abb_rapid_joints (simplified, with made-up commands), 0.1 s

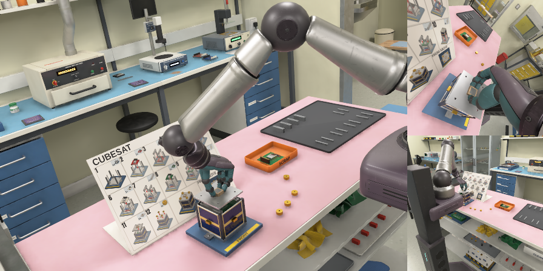R joints -41 59 3 72 -32 77 146, 499 274 1006, 1 0 -100, 6 -100 0, 20, tips 15 29 124, 24 64 125, 7 65 125, -10 43 56, -22 41 51. Torso joints 851. Base. Camera -223 833 1585, 73 -55 -41, -64 -75 -14
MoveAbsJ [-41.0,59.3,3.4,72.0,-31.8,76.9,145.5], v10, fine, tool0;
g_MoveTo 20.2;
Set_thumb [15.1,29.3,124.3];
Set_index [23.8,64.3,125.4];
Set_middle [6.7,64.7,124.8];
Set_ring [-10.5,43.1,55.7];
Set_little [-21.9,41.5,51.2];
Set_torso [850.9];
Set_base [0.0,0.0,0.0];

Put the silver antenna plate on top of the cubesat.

MoveAbsJ [-41.1,59.9,3.2,71.9,-31.9,76.4,145.9], v30, fine, tool0;
g_MoveTo 5.5;
Set_thumb [16.0,43.5,119.8];
Set_index [22.7,56.8,123.4];
Set_middle [6.3,58.0,122.3];
Set_ring [-10.2,42.6,55.7];
Set_little [-21.5,41.5,51.2];
Set_base [0.1,0.0,0.0];
